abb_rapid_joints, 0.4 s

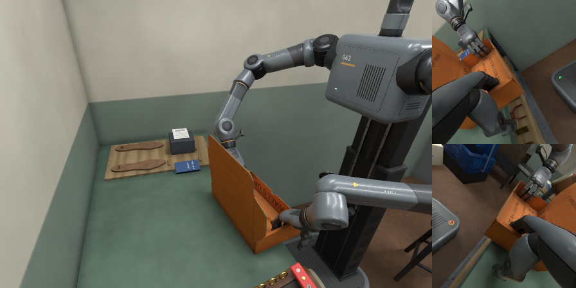R joints 57 54 -96 76 -49 40 87, 487 -133 889, 0 -6 -100, -9 99 -6, 52, tips 16 15 123, 27 83 125, 6 83 125, -16 83 121. L joints 6 46 -29 107 70 -66 -55, 446 201 890, 0 6 -100, -14 99 6, 52, tips 17 -15 124, 27 -83 125, 6 -83 125, -16 -83 122. Torso joints 818. Base. Camera 847 588 1495, -30 -82 -48, -94 34 2
T_ROB_R: MoveAbsJ [57.0,53.9,-95.5,75.8,-48.9,39.9,86.7], vmax, fine, tool0;
T_ROB_R: g_MoveTo 52.0;
T_ROB_R: Set_thumb [16.4,14.5,123.1];
T_ROB_R: Set_index [26.8,82.8,124.8];
T_ROB_R: Set_middle [5.6,83.3,125.5];
T_ROB_R: Set_ring [-15.8,83.3,121.3];
T_ROB_L: MoveAbsJ [6.3,46.0,-28.7,106.7,69.6,-66.0,-54.8], vmax, fine, tool0;
T_ROB_L: g_MoveTo 51.5;
T_ROB_L: Set_thumb [16.8,-14.8,123.7];
T_ROB_L: Set_index [26.8,-82.6,124.7];
T_ROB_L: Set_middle [5.6,-83.1,125.0];
T_ROB_L: Set_ring [-15.8,-82.8,121.6];
Set_torso [818.4];
Set_base [0.0,0.0,0.0];

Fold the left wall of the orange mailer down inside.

T_ROB_R: MoveAbsJ [56.1,54.7,-94.1,71.0,-46.4,41.8,85.1], vmax, fine, tool0;
T_ROB_R: g_MoveTo 33.3;
T_ROB_R: Set_thumb [16.6,14.6,123.1];
T_ROB_R: Set_index [25.7,68.9,123.6];
T_ROB_R: Set_middle [5.6,67.6,121.9];
T_ROB_R: Set_ring [-14.8,70.3,119.3];
T_ROB_L: MoveAbsJ [15.8,41.4,-31.7,96.9,71.0,-68.9,-57.6], vmax, fine, tool0;
T_ROB_L: g_MoveTo 33.4;
T_ROB_L: Set_thumb [16.7,-14.9,123.7];
T_ROB_L: Set_index [25.8,-69.6,123.7];
T_ROB_L: Set_middle [5.6,-68.1,122.0];
T_ROB_L: Set_ring [-14.6,-69.8,119.3];
